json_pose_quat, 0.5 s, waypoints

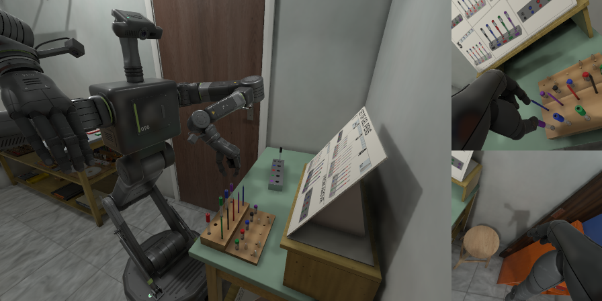R 370 -364 436, 0 0 -100, 100 0 0, 96, tips 15 -12 123, 21 106 124, 4 106 125, -13 107 122, -28 104 102. L 394 74 183, 6 2 -100, -93 -37 -7, 13, tips 15 -27 124, 15 -66 125, 7 -44 75, -10 -40 66, -21 -39 60. Base. Camera 797 -464 589, -56 72 -42, 79 61 -2
{"right": {"position": [0.370, -0.364, 0.436], "rotation": [0.002, -0.707, -0.707, 0.000], "gripper": 0.096, "thumb": [0.015, -0.012, 0.123], "index": [0.021, 0.106, 0.124], "middle": [0.004, 0.106, 0.125], "ring": [-0.013, 0.107, 0.122], "little": [-0.028, 0.104, 0.102]}, "left": {"position": [0.394, 0.074, 0.183], "rotation": [0.027, -0.826, 0.563, -0.018], "gripper": 0.013, "thumb": [0.015, -0.027, 0.124], "index": [0.015, -0.066, 0.125], "middle": [0.007, -0.044, 0.075], "ring": [-0.010, -0.040, 0.066], "little": [-0.021, -0.039, 0.060]}, "base": [0.000, 0.000, 0.000]}

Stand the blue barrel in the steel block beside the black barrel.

{"right": {"position": [0.369, -0.362, 0.436], "rotation": [0.000, -0.707, -0.707, 0.001]}, "left": {"position": [0.395, 0.050, 0.157], "rotation": [0.029, -0.825, 0.563, -0.019], "gripper": 0.014, "index": [0.015, -0.067, 0.125], "middle": [0.007, -0.044, 0.074], "ring": [-0.010, -0.041, 0.065], "little": [-0.021, -0.039, 0.059]}, "base": [0.001, 0.000, 0.000]}
